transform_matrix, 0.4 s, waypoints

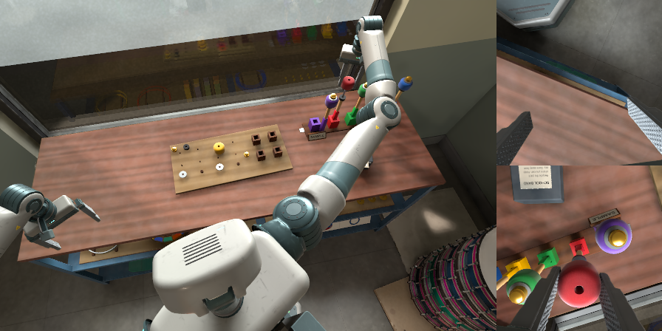R 373 -902 288, 0 0 -100, 86 51 0, 50. L 570 234 253, 0 0 -100, 0 100 0, 128. Base. Camera -17 -4 1176, 37 -32 -87, -67 -74 -1
right matrix: -0.511 0.859 -0.002 0.373 0.859 0.511 -0.003 -0.902 -0.001 -0.003 -1.000 0.288; gripper: 0.050
left matrix: -1.000 0.000 -0.002 0.570 0.000 1.000 0.002 0.234 0.002 0.002 -1.000 0.253; gripper: 0.128
base: 0.000 0.000 0.000

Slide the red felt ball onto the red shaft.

right matrix: -0.504 0.863 -0.003 0.373 0.863 0.504 0.006 -0.902 0.006 0.000 -1.000 0.258; gripper: 0.046
left matrix: -1.000 0.000 -0.001 0.569 0.000 1.000 0.001 0.234 0.001 0.001 -1.000 0.253
base: 0.000 0.000 0.001
